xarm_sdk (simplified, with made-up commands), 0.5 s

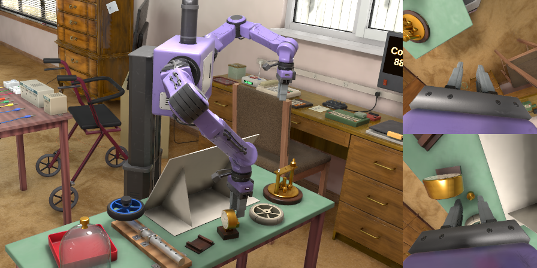R 315 -315 64, -1 0 -100, -58 81 1, 37. L 422 279 320, 1 1 -100, -23 97 1, 32. Base. Camera 408 -1773 884, -15 92 -35, 98 18 6
right.set_servo_cartesian([314.7, -314.9, 64.1, 179.6, -0.3, -144.4])
right.set_gripper_position(330)
left.set_servo_cartesian([421.5, 278.6, 320.0, 179.6, 0.4, -166.4])
left.set_gripper_position(293)
base.move(0.0, 0.0, 0.0)

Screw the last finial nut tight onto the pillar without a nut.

right.set_servo_cartesian([316.5, -310.4, 21.3, 179.8, 0.2, -143.9])
